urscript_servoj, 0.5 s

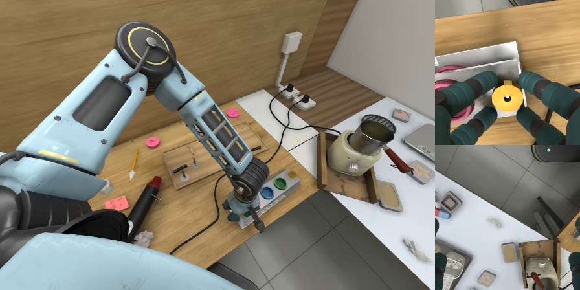R joints 35 136 -10 110 138 -104 -83, 271 -412 470, 0 0 -100, 0 100 0, 112, tips 19 -66 131, 19 66 131, -19 66 131, -19 -66 131. L joints 105 14 -133 118 -95 49 -122, 323 52 51, -1 0 -100, -74 67 1, 16, tips 19 17 131, 19 -16 131, -19 -17 132, -19 16 131. Torso joints 683. Base. Head 26 51. Camera 120 31 627, 56 27 -78, 44 -90 0
servoj([0.6195, 2.3788, -0.1678, 1.9230, 2.4046, -1.8197, -1.4401]) # right
rq_move(0) # right
set_thumb([0.019, -0.066, 0.131]) # right
set_index([0.019, 0.066, 0.131]) # right
set_middle([-0.019, 0.066, 0.131]) # right
set_ring([-0.019, -0.066, 0.131]) # right
servoj([1.8324, 0.2430, -2.3133, 2.0628, -1.6504, 0.8609, -2.1282]) # left
rq_move(218) # left
set_thumb([0.019, 0.017, 0.131]) # left
set_index([0.019, -0.016, 0.131]) # left
set_middle([-0.019, -0.017, 0.132]) # left
set_ring([-0.019, 0.016, 0.131]) # left
set_torso([0.683])
set_base([0.000, 0.000, 0.0000])
set_head([0.4502, 0.8986])

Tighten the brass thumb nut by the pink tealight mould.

servoj([0.6193, 2.3788, -0.1675, 1.9219, 2.4048, -1.8205, -1.4407]) # right
servoj([1.7943, 0.2749, -2.2851, 2.0668, -1.6904, 0.8971, -1.1071]) # left
set_thumb([0.019, 0.016, 0.131]) # left
set_middle([-0.019, -0.017, 0.131]) # left
